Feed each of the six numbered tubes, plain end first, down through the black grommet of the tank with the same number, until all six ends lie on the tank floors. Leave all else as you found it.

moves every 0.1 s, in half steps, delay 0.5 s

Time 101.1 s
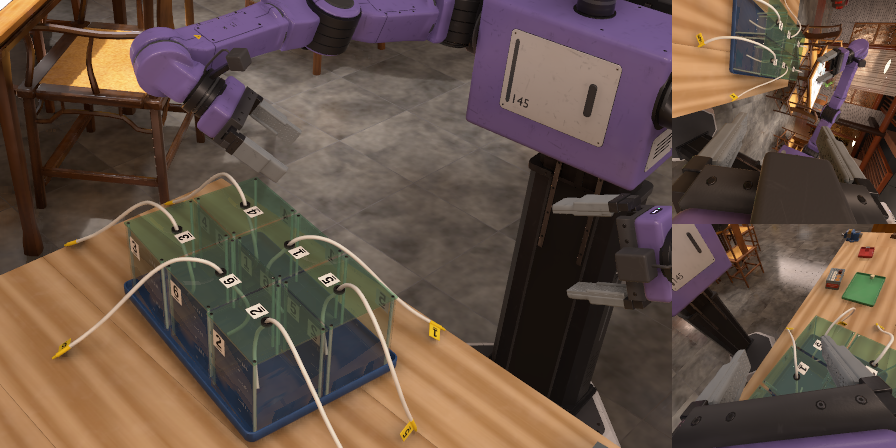C536 R492666523581557488486500401094e504642591 L576653458435544561473411536094e667624487

done
